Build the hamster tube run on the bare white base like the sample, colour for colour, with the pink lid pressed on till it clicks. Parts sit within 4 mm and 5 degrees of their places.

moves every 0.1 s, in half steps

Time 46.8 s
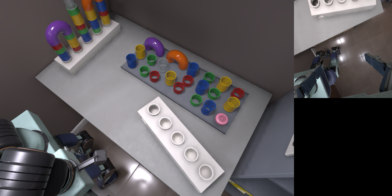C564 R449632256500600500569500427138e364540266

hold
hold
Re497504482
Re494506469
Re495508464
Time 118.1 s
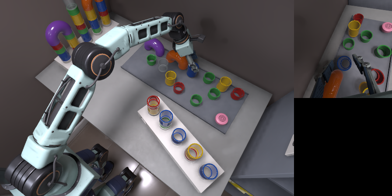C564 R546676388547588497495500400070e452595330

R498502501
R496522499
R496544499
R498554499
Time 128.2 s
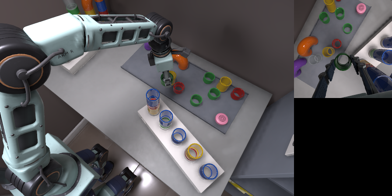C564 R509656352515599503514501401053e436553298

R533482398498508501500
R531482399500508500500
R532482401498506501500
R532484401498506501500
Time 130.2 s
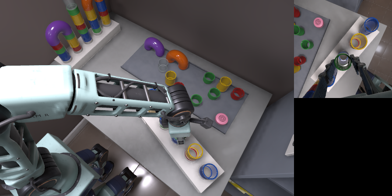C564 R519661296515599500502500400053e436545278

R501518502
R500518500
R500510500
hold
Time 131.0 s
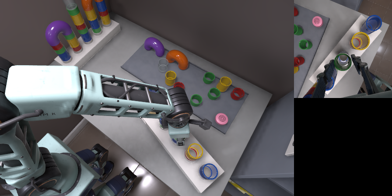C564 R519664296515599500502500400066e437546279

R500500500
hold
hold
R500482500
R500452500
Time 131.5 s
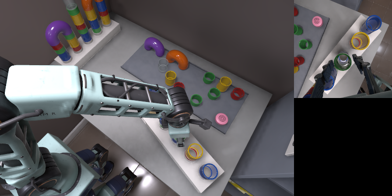C564 R519663296515599500502500400070e437546278

R503440520500502500500
R506450554500506500500
R510480584499512502500
R512508600500516500500
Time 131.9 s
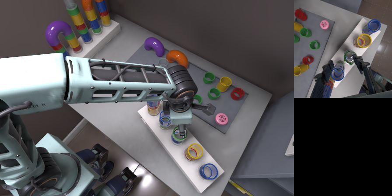C564 R520653306515599499497500400070e435546280

R511524603500518500500
R510528601500516500500
R512530600502516499500
R512532602501516498500
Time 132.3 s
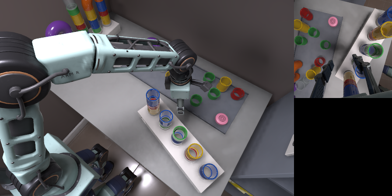C564 R522659328514599497484499401070e441553294

R511532603501516498500
R510530601502514499500
R511534598502516499500
R510540594500518500500
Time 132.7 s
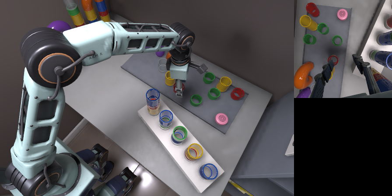C564 R525666350514599495472499404070e447564309

R507548581502516499500
R506554552501512498500
R505544526501508498500
R503522510
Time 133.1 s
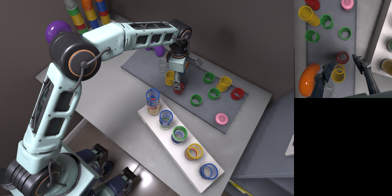C564 R526676363514599494463499407070e450576319

hold
hold
hold
R500520500
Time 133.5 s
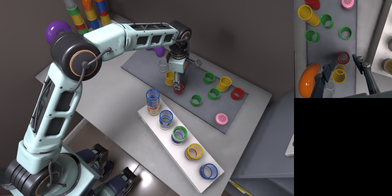C564 R526677363514599494463500407070e450576319

R499542498
R499554498
R500552500
R500546500
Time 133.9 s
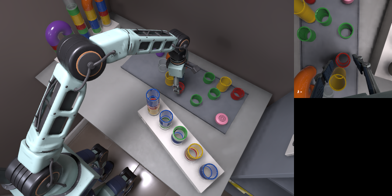C564 R526687363514599494463500407070e452580321

R500540500500500500477
R500524500
R500510500
hold
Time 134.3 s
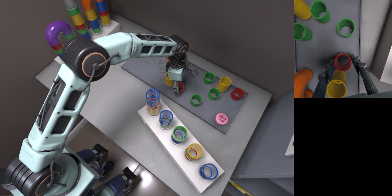C564 R526692363514599494463500407053e453582322

hold
hold
R500500500500500500493
R500500500500500500504
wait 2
R499472490
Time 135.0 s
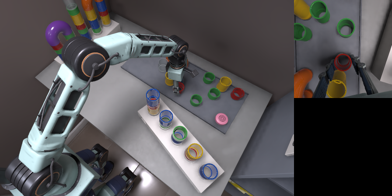C564 R526692363514599494463500407053e453582322

R498442478500498500500
R498430461500490500500
R498440447500482500500
R499442432501474502500
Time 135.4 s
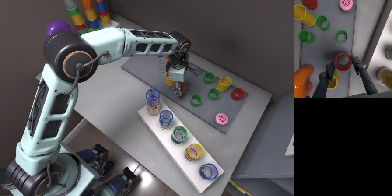C564 R525678353515599496472501404053e450571315

R498438422499472502500
R499438418498472501500
R497438416498472501500
R496440414499474502500
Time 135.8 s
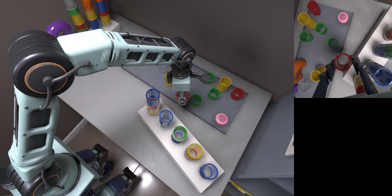C564 R525665335516599499494500400053e446558300

R498438416499474502500
R498438416498474501500
R497440418498472501500
R497450424498470501500
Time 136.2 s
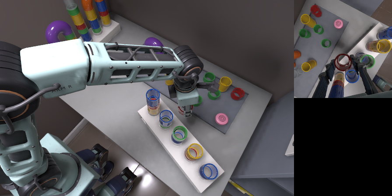C564 R524652317515599502514500401053e440549285

R498466436501470502500
R498492447501474502500
R499514457498480501500
R500516477
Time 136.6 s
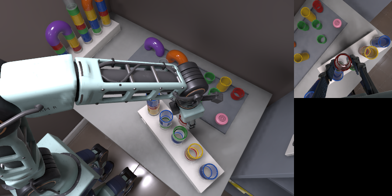C564 R524651306514599505531500405053e438546278

R500506494
R500502500500500500500
hold
R500500500
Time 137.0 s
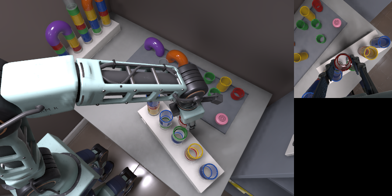C564 R524651306514599505532500405053e438546278

R497498497
R488500478
R481502458
R477502452
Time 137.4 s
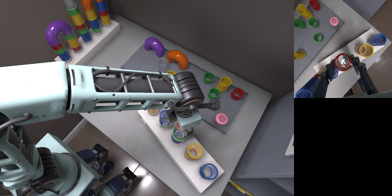C564 R521651300515599505532500405053e436545275

R479502460
R490506478
R498510492
R500516500
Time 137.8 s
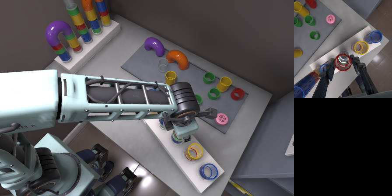C564 R519653296514599505532500405053e434543273

R500518500
R500518500
R500514500
R498510501
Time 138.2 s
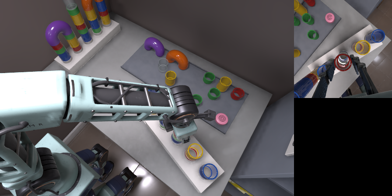C564 R519657296514599505531500405053e435544274

hold
hold
R500502500500500500517
hold
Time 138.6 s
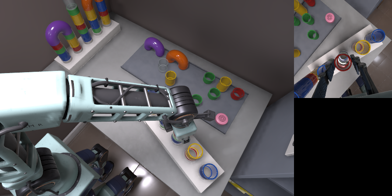C564 R519657296514599505531500405060e435544273

R500502500
hold
hold
hold
R500494500
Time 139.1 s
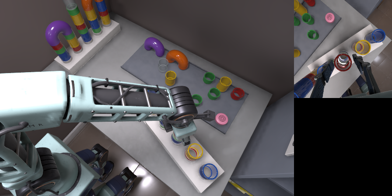C564 R519657296514599505531500405070e435544273

R501468502
R508444506
R533446524499500498500
R562466546501500496500
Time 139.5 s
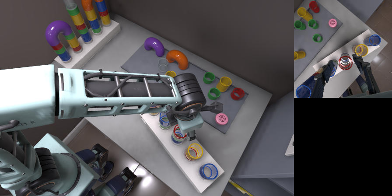C564 R524647299516599505532500405070e434544273

R576492561501500496500
R577508566503500495500
R572522568502500493500
R566532570502500493500
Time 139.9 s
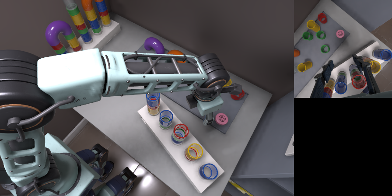C564 R540649314519598506532500405070e446551282

R563540574504498491500
R559546573504498491500
R557548574504500491500
R554550573504500491500
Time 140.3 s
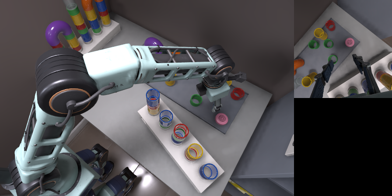C564 R552659330524597508532500405070e457561292

R554552573504500491500
R552554571504500491500
R550554572504500491500
R550554572504500491500
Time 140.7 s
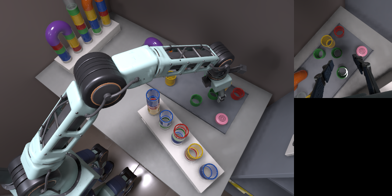C564 R564670345529595510532500405070e467575301

R543548563504498493500
R533536547502498493500
R519518524
R506506509
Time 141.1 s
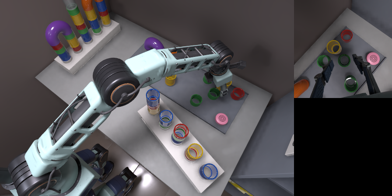C564 R570676353532594510532499405070e472587307

hold
hold
R498522499
R498544499
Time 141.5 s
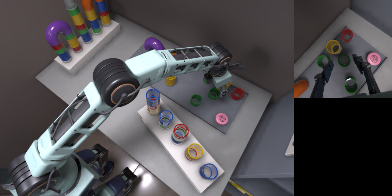C564 R569679353532594511533500405070e472587307

R498556499
R500552500
R499548498
R500540500500500500477
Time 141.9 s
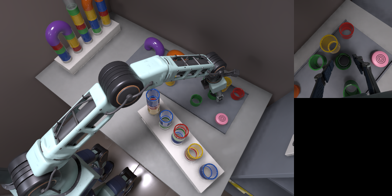C564 R569690353532594511533500405070e474591308

R500524500
R500510500
hold
hold
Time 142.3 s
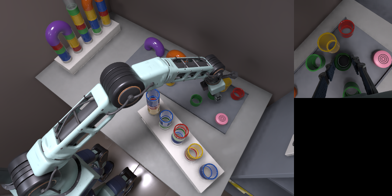C564 R569693353532594511533500405053e475593309

hold
R500500500500500500493
R500500500500500500504
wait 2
R501472487
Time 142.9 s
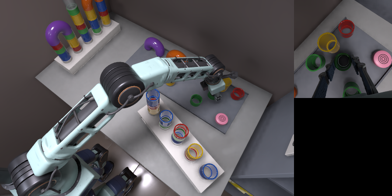C564 R569693353532594511533500405053e475593309

R500446469500502500500
R497438443500510500500
R498446420500516500500
R498454407501518502500
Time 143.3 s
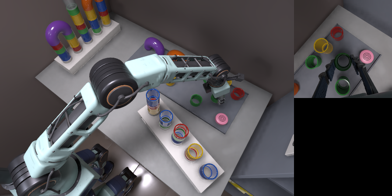C564 R569681342534594509526500404053e471582303

R497460403501518502500
R495464402498518501500
R493464405498518501500
R491462401498520501500
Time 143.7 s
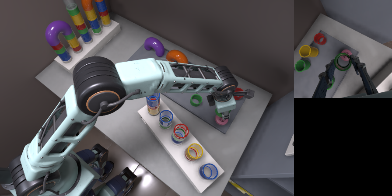C564 R568673321534594505513500401053e467571295

R490464399501520502500
R484464401501522502500
R480466402498524501500
R475470403498516501500
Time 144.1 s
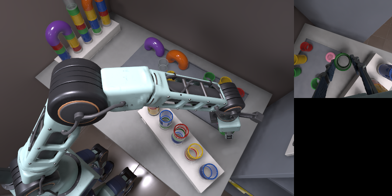C564 R565665299535594499497501400053e462562287

R469472405498508501500
R460476409
R451480416
R447488433501502502500
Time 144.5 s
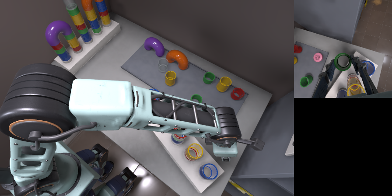C564 R556659279535594498493500400053e454553278

R454496452
R471500477
hold
R500500500
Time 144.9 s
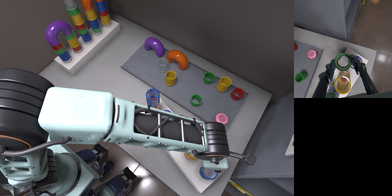C564 R549659272534594498492501400053e449550274

hold
R499500496
R490500476
R478502456
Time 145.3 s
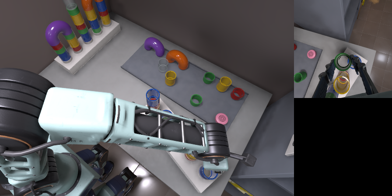C564 R548659270534594497492500400053e448550273

R475502453
R479504460
R490508476
R496512491
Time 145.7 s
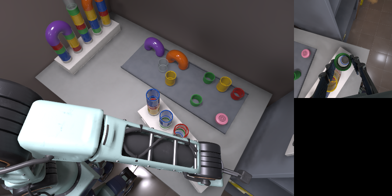C564 R544660262534594498492501400053e446548269

R500516500498502501500
R501516502
R501516502
R498516501
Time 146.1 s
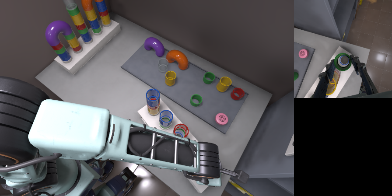C564 R544663262534594497492500400053e448549270

R498512501
hold
hold
R500502500500498500517
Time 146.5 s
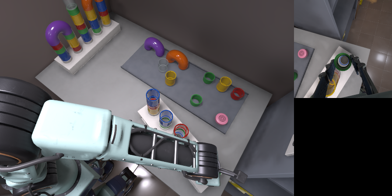C564 R544664262534594497492500400053e448549270

hold
R500502500
hold
hold
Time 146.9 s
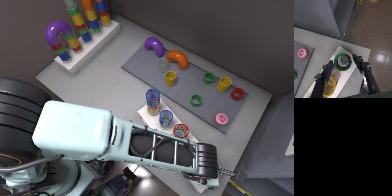C564 R544665262534594497492500400070e448549270

hold
R500480500
R500448500
R506428515
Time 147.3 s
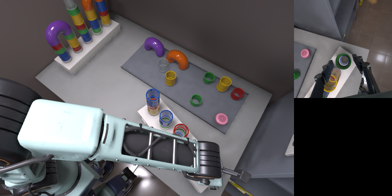C564 R544658262534594497492500400070e446548270

R516426539
R526450566502494499500
R533486586501484496500
R537516600502478493500
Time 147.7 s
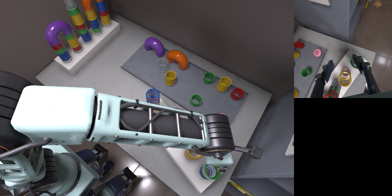C564 R550650277536593501500501400070e444547273

R540528605502478491500
R537532602502480493500
R537532602502480493500
R537532602502482493500
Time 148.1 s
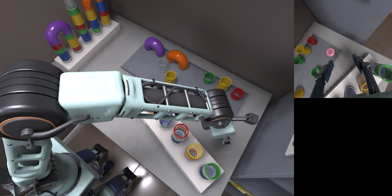C564 R558656300540591507515501401070e452553279

R538530604502482493500
R539530599502482493500
R539532601502482493500
R537532602502482493500
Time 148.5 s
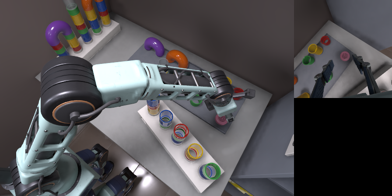C564 R566663322542590514528501404070e460561288

R537532602502482493500
R537530600502482493500
R537532602502482493500
R539530599502482493500
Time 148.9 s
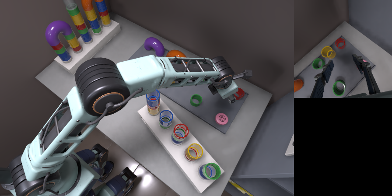C564 R573669341543588519539501408070e469573296

R539530599502482493500
R535528594502484493500
R530526581502486493500
R520516551503490495500
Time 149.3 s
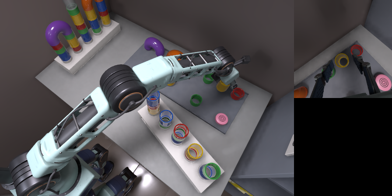C564 R581676363544586526551500414070e476589304

R510506522
hold
hold
hold
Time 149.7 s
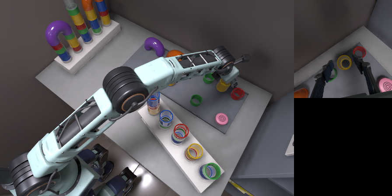C564 R582676364544585527552500414070e477592304

hold
R502522499
R502544499
R500554500
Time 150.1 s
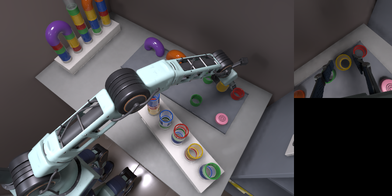C564 R582682364544585527551500414070e478594305

R500546500500500500477
R500528500
R500512500
hold
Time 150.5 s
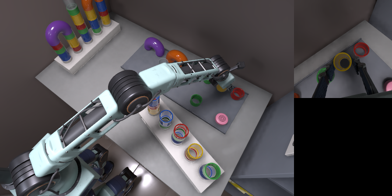C564 R582687364545585527551500414053e479597305

hold
hold
R490470492500500500493
R477442483500498500500
R467434478500488500500
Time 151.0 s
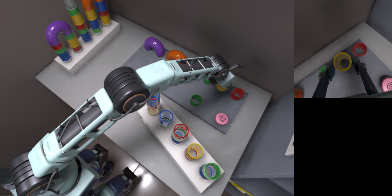C564 R580681363545585527552500415053e477590304

R464454472500476500500e488436456
R461464471501468502500
R454464467499462502500
R449462464499462502500
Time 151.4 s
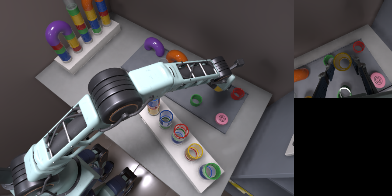C564 R572673357539585535566500425053e474577292

R442460459501460502500
R442458459501460502500
R444460461501462502500
R447466462501462502504
